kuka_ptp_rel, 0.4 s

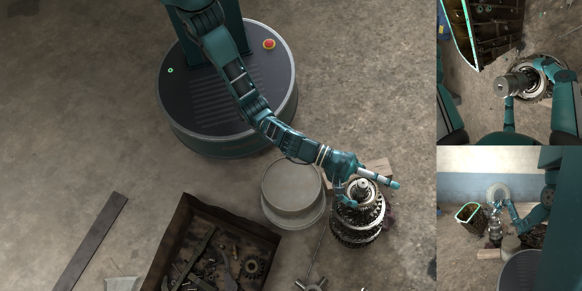R joints -21 34 97 39 -55 150, 621 327 467, 43 55 -72, -42 -58 -70, 129, tips 0 -112 137, 47 27 156, -46 26 154. Torso joints 68. Camera 1080 77 1909, -43 -8 -90, 19 97 -18

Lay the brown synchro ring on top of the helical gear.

PTP_REL {A1 0.26, A2 -0.60, A3 -0.99, A4 1.16, A5 1.16, A6 -0.81}
GRIP(113.9)
